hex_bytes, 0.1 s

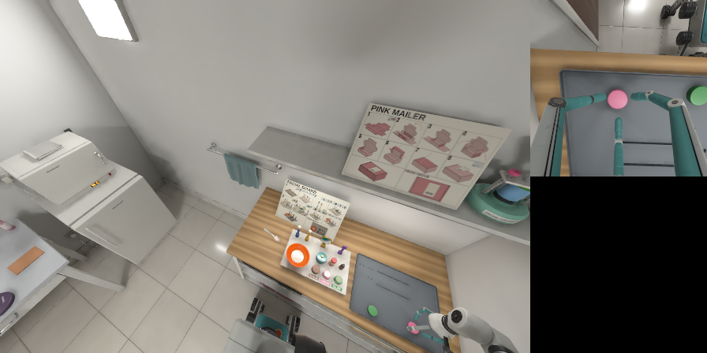R 720 1118 31, -1 100 0, -59 0 81, 55, tips 0 -34 200, 29 17 200, -29 17 200. Base. Camera 1165, -1 74 67, 100 1 0

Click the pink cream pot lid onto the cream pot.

800800800800800800AEA800800800800800800800800800800800800
